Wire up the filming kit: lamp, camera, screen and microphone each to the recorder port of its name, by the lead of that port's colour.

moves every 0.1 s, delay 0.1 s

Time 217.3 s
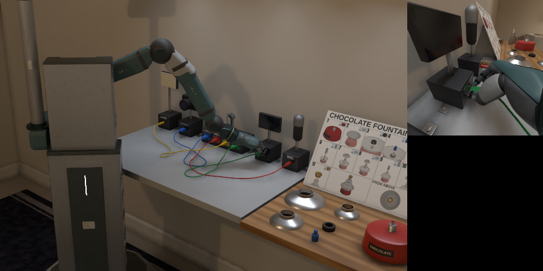C522 R565728771548576545576490436004t514535623i515563625m507544563e467623766

R498504501
R498505501
R498504502
R499503502
hold
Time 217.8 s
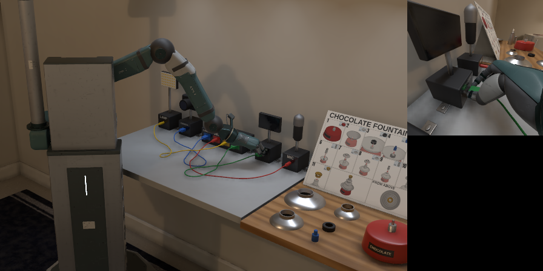C522 R565728771548576545576490436004t516535623i515564625m507544563e466623766

Rt502525490i505471488
R501503502t501520492i504476491
R502503502500500501500t500517494i503479493
Rt501514495i503482494
R502503501t501512496i503484495
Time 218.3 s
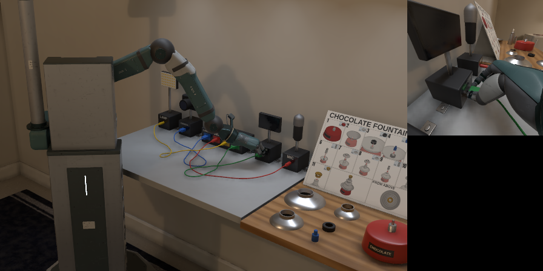C522 R565729771548576544576490436004t515535623i515564625m507544563e467623766

Rt501511497i502485496
Rt501510497i501486496
Rt502510497i501488496
hold
R501502502t502513496i502487496
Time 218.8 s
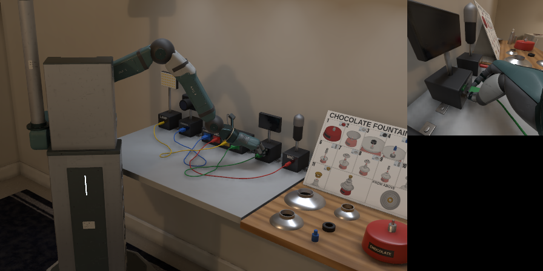C522 R565729770548576544576490435005t513533624i515563625m507544563e467623766

Rt504521492i504479492
R502501503t504524491i504476491
R503502504500499500500i504476490
R503502505t504524491
hold
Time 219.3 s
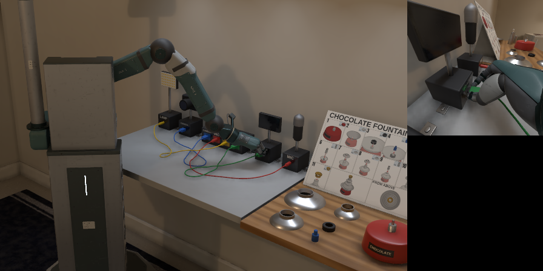C522 R566728771547576545576490436005t513534623i515563625m507544563e467623766

hold
R502503503t505521492i504478492
R501504502t504517494i503482494
R501505502t504514495i502484495
R501506502t504512497i502486496
Rt504511497i502487496
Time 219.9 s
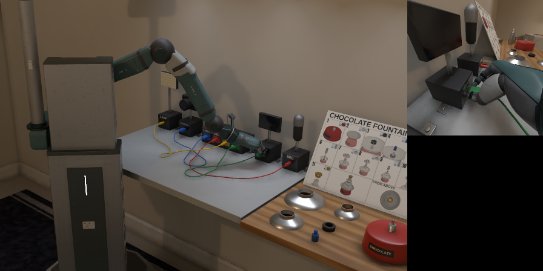C522 R566729771548576544576490436005t513534623i515563625m507544563e467623766

R501505502500500500500t503510498i502488497
Rt503509497i502489497
Rt502509497
Ri502490497
R502501502t502514496i502485495
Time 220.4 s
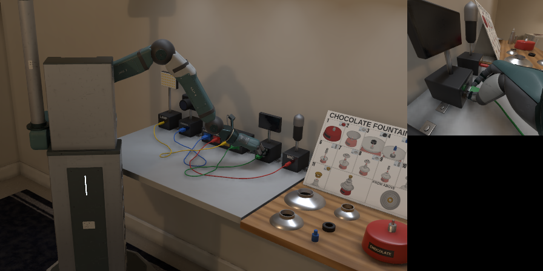C522 R565730771548576544576490436005t514534624i515564625m507544563e467624766

Rt503519494i503480493
R503500502t503519493
R503500502
R503500502
R503501503
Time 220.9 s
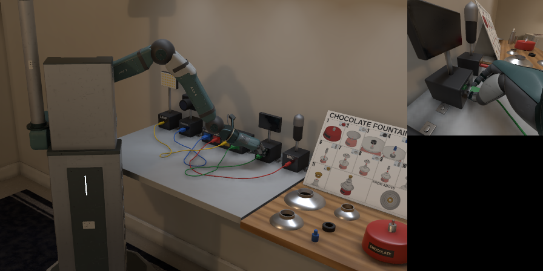C522 R566729771547576544576490436005t513534623i515563625m507544563e467624766

R503501503
hold
hold
R501501501t506517495i503481494
R500501499t506516495i503482494
R499501498
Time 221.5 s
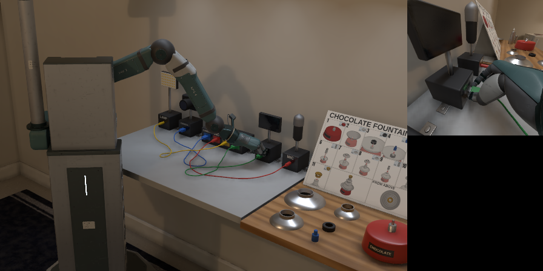C522 R566729771547576545576490436005t512534623i515563625m507544563e467623766

R498500498500501500500t505515495i503484495
R499500498t504515495
Rt502511497i501490497
R500501500500500500500t502506498i500494498
hold
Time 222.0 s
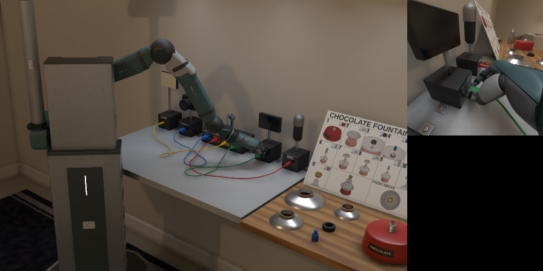C522 R565729770548576544576490435005t515533624i516563625m507544563e467623765

hold
Rt501507498
hold
R500500500501501500500
R499500500502501500500t501508498i501493498
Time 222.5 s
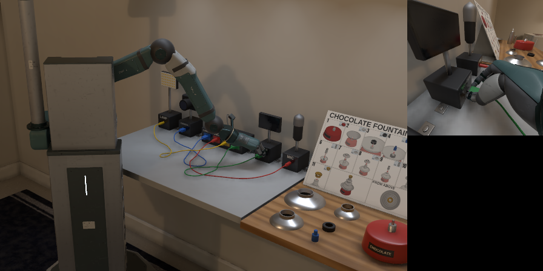C522 R565729770548576544576490435006t515533624i515563625m507544563e467623765

R500500500502501501500
R501501502
R502501503t500508498i501492498
R502501503
R502501503t502509498i502490498
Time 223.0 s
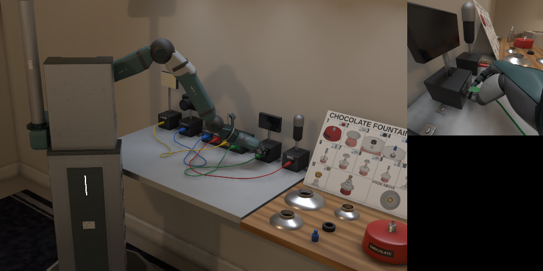C522 R565729770547575545575493434006t514534624i515564625m507544563e466623766

R502502503t503511497i502488497
R502502503t503512496i502486496
Rt503514495i502484495
Rt504516495i503483494
R501501502i503482494
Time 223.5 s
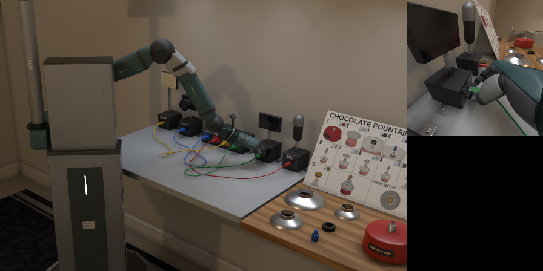C522 R566729771547575546575493434005t513534623i515564625m507544563e467623766

R499502500t504516495
R499502500500500501500
R499502500501501503500
R500501500501501503500t502511496i502488496
R501501502501500502500t501506498i501492498
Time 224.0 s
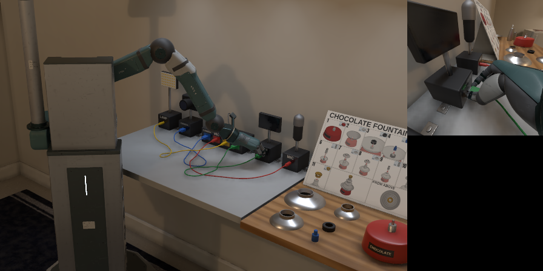C522 R565729771546576546575495434005t515534624i515563625m507544563e466622766

R502501503502501502500
R502501502503502504500t501507498
R502501502502501503500t502509497i502490497
R501501502497498498500t502511497i502488497
R501501502497497496500t502513496i502486496
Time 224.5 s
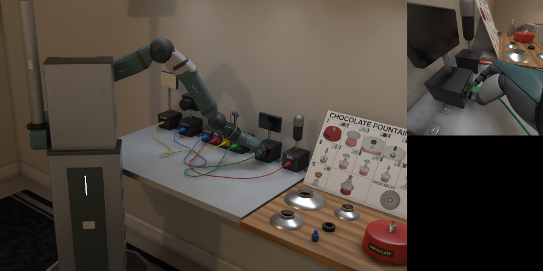C522 R566729771543577547574500432005t515534623i515564625m507544563e466622766

R501502501500500500500t502514496i502485496
R501502501502502502500t502515495i502484495
R501501501502501502500t503516494i503484494
Ri503484494
R501501500500500500500
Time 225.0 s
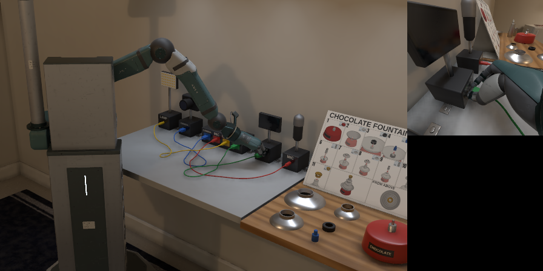C522 R566729772543577547574500433003t514535623i515562625m507544563e466622766

hold
R499502499t502513496i502486496
R495503496500501500500t502512496i501488496
R490506494t502509497i501491497
R487508494500501500500t501504499i501495499
R486509496t501503499i501496499m499500501
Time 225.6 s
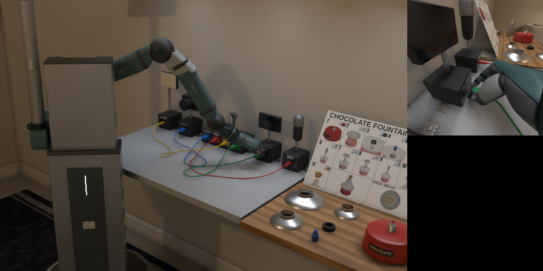C522 R564730770544577547573499432004t515535623i515562625m507544563e466622765

R484510497m499500502
R483509499i500496499
R482507500t500504499m500500502
R481505502
R480504503m500500502
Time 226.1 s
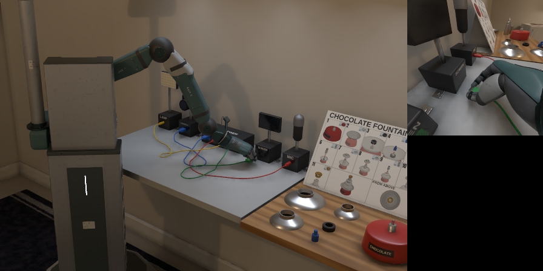C522 R556734769544577546573499432005t515534623i515563625m506544565e465621765

R479503504
R480503504
R483503504
R486504504
R491504504500499500500
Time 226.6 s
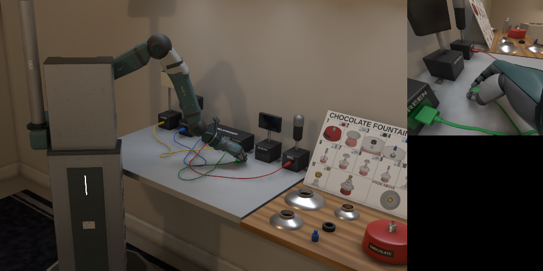C522 R546735770544577547573499432005t515534623i515563625m506544566e464618765

hold
hold
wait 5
Rt499502500i500498500
Rt501500500i500499500
Rt500498500i500502500
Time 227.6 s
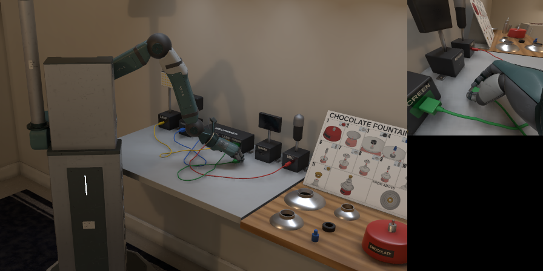C522 R544736771544577547574499432005t515533624i515563626m506544566e464618766

Rt500496500i500504500
Rt500492500i500507500m500500502
R499502500t500492501
Rm500501503
Rm500501503
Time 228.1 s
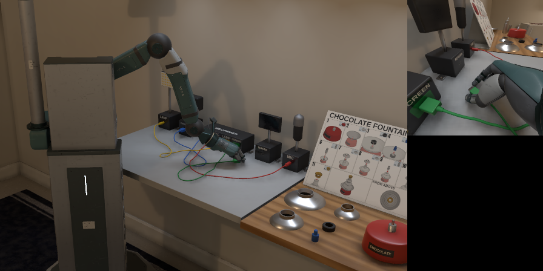C522 R544736771544577547574499432016t515526624i515570626m506544568e464618766

Rt500497500m500500502
Rm500500502
Rt499497500m500500502
R500501500t499497500m500500502
hold
Rm500500501
Rt499499500m500499501
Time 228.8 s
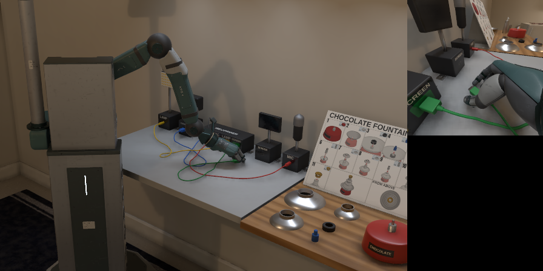C522 R543736771544577547574499432021t516522624i515571626m506544573e464618766

R500497500
R500489500m500499501
R497481503t500501500m500500501
R490475509501499499500
R481475517502498498500
R472477525502497497500t500501500
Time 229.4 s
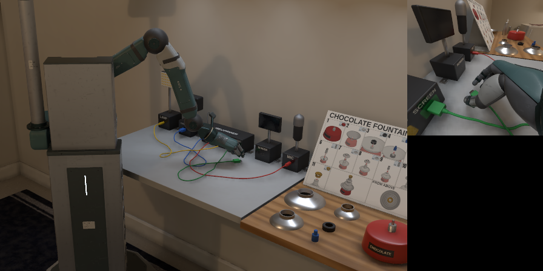C522 R542729773544576548574499433021t515522624i515571626m506543574e460612767

R466481530503496497500
R464486533503495497500
R463491534504495497500
R462495535504494497500
R463498534504494497500
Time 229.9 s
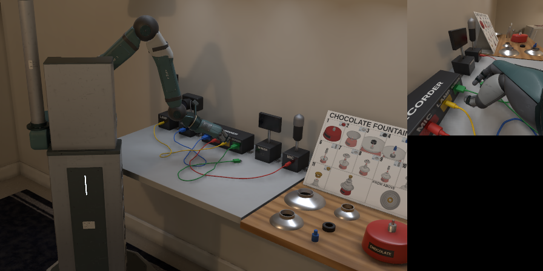C522 R525719787545571554578498438020t515523624i515571626m506544574e451602773

R466503532504494497500
R472506527503495498500
R480506520502496499500
R488505513501497499500
R494503507
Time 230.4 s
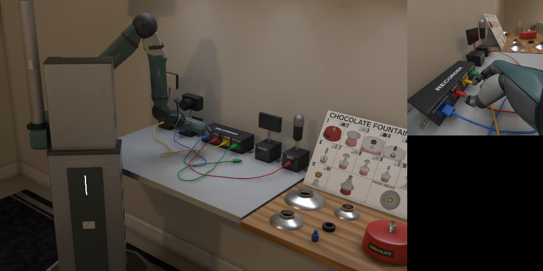C522 R509719801542566562583498445020t515523624i515571626m506544574e449602780

hold
hold
hold
B501500498
B502500490
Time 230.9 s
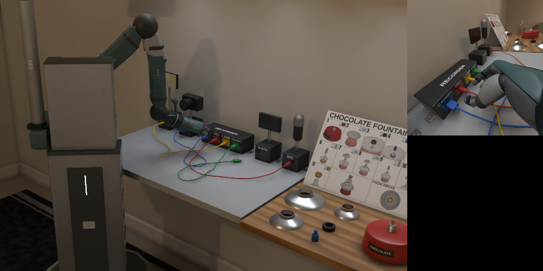C522 R508720802542566563584498446020t515523624i515571626m506544574e450602781

B505500479
R501501500 B508500467
B511500457
R500501500 B513499449
R500501499 B515499441
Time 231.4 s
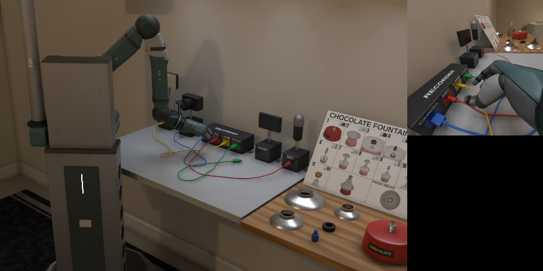C522 R513720793549566557577498437020t515523624i515571626m506544574e452602778

B517499435
B518499429
B519499424
R500501499501501500500 B519499421
B519499420
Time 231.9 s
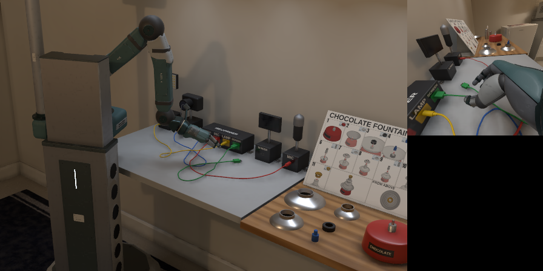C522 R519720769562566543558498419020t515523624i515571626m506544574e456602772

R500501500500500500500 B519499422
B518499425
B517499429
B515499435
B513499442
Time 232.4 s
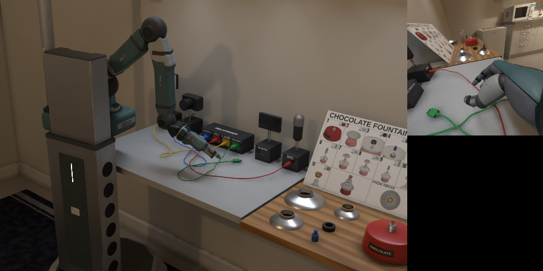C522 R519720744571566524533498406020t515523624i515571626m506544574e459602763

B511499452
B509499460
B506499472
R500502501 B503499483
hold
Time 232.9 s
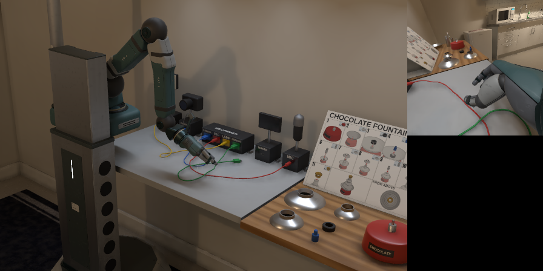C522 R516720732574566514520498402020t515523624i515571626m506544574e460602758

hold
hold
R503503507500499499500 B500500500
R506506516501497498500
R510510527501495496500
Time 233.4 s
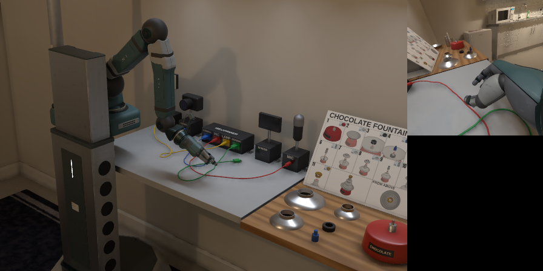C522 R517720733575565515521498402020t515523624i515571626m506544574e461602758

R513512534501493495500
R516514540501492494500
R517514542502491494500
R516514541502492494500
R515512537502492495500
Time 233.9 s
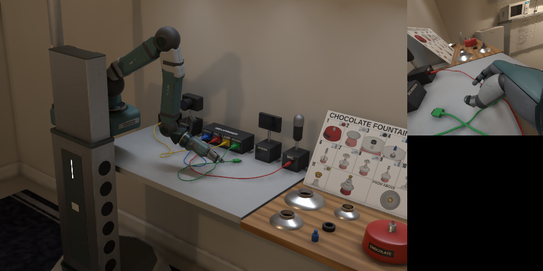C522 R524726752577558526533498406020t515523624i515571626m506544574e472611763

R512510528502494496500
R508507520502496497500
R503504511
R501502504500499500500
hold
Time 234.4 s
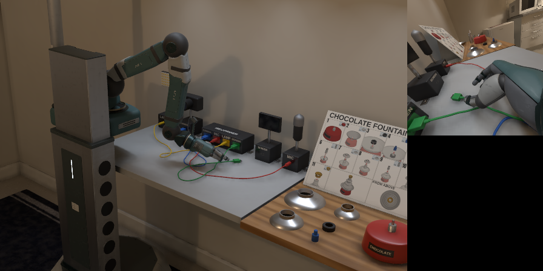C522 R528729762578553533540499408020t515523624i515571626m506544574e479618769

hold
R507502504500499500500
R515504509500497500500
R521506512500496500500
R522507513500496500500
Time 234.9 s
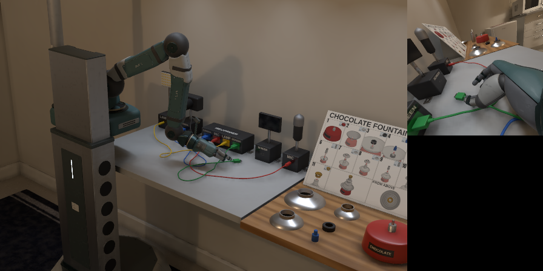C522 R532730765577553535543498410020t515523624i515571626m506544574e480618770

R519509512500496500500
R514512510500497500500
R508514506500498500500
R504513504
R500510505500499500500
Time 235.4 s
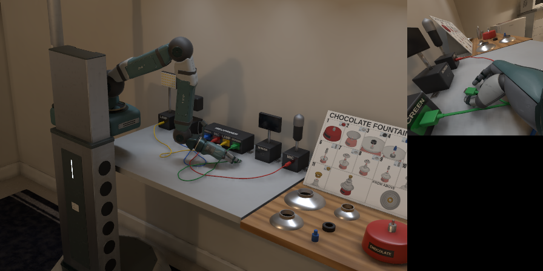C522 R539735770575553539547498412020t515523624i515571626m506544574e484623773

R499505506500499500500
hold
R499502502
hold
Rt498498500i500499499
R500502499t499502500i500495499
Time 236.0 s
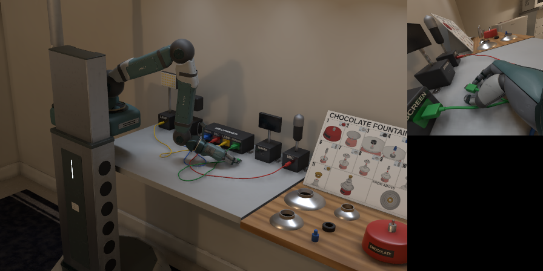C522 R539736771575553540548499413019t516524624i515572626m506544574e485625774

R503501493500501500500
R505501488500502500500t499506499i501493499m500500497
R505501490t499510498i501491498
Ri501492498m500500497
Rt500507499i500494499m500500497
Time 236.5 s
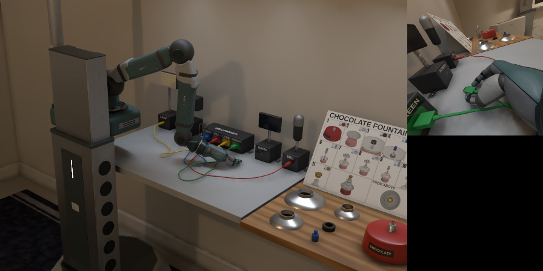C522 R540736768575553539547499412009t516529623i516563624m506544572e485625773

Rt500502500i500498500m500500497
R499501499500500500500t499500500i500500501m500500497
Rt499499500i500501500m500500497
R500501500m500500499
Rt500501500i500499500m500500502
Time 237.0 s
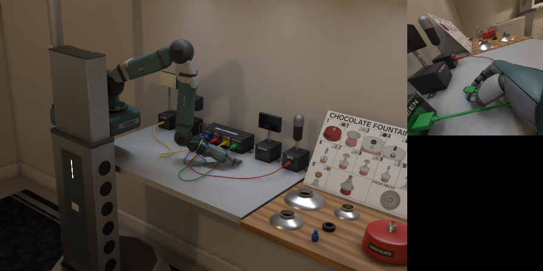C522 R540736768575553539546499411009t516530624i516564625m507544567e485625773

Rt500499500i500501500m500500502
Rt500496500i500503500
Ri500503500
hold
hold
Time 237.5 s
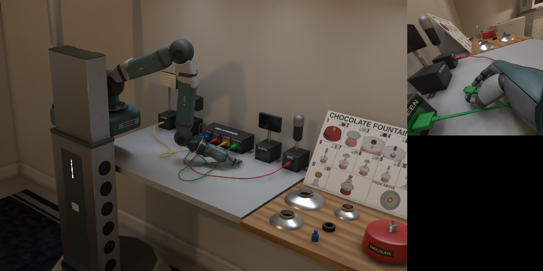C522 R540736768575553539547499412013t516527624i516566625m507544569e485625773

hold
R500501498
R500501496500501500500
R500501495
Rt500498500i500501500m500500502
hold
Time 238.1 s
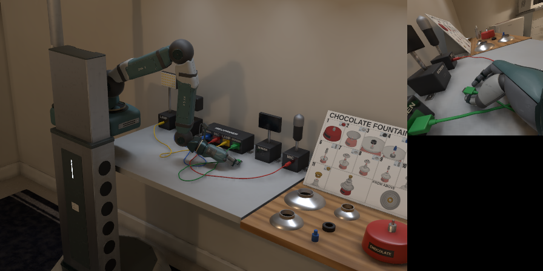C522 R540736767576553538546499411015t516526624i516567625m507544569e485625772

Ri500502500m500500502
hold
R502501501
R505501503500499500500
R506501506500498500500
R502501509500498500500m500500502
